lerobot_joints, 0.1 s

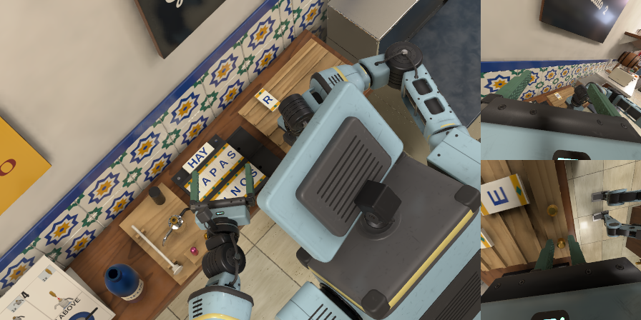R joints 104 32 -79 109 -98 98 165, 461 -120 27, -1 -1 -100, -100 0 1, 28. L joints 35 128 19 139 0 -7 -38, 429 153 405, 72 -68 -12, -68 -73 10, 110. Torso joints 408. Base. Camera -101 394 1887, 33 -18 -93, -72 -69 -12
{"right_j1.pos": 104.0, "right_j2.pos": 32.4, "right_j3.pos": -78.9, "right_j4.pos": 108.8, "right_j5.pos": -98.2, "right_j6.pos": 97.8, "right_j7.pos": 164.6, "right_grip.pos": 25, "left_j1.pos": 34.6, "left_j2.pos": 127.6, "left_j3.pos": 19.4, "left_j4.pos": 139.5, "left_j5.pos": -0.2, "left_j6.pos": -7.0, "left_j7.pos": -38.1, "left_grip.pos": 100, "t1.pos": 407.5, "forward.pos": 0.0, "left.pos": 0.0, "turn_left.pos": 0.0}

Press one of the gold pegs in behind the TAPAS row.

{"right_j1.pos": 103.9, "right_j2.pos": 32.4, "right_j3.pos": -78.9, "right_j4.pos": 108.8, "right_j5.pos": -98.3, "right_j6.pos": 97.7, "right_j7.pos": 164.5, "right_grip.pos": 0, "left_j1.pos": 34.6, "left_j2.pos": 127.6, "left_j3.pos": 19.4, "left_j4.pos": 139.5, "left_j5.pos": -0.2, "left_j6.pos": -7.0, "left_j7.pos": -38.1, "left_grip.pos": 100, "t1.pos": 407.6, "forward.pos": 0.0, "left.pos": 0.2, "turn_left.pos": 0.0}
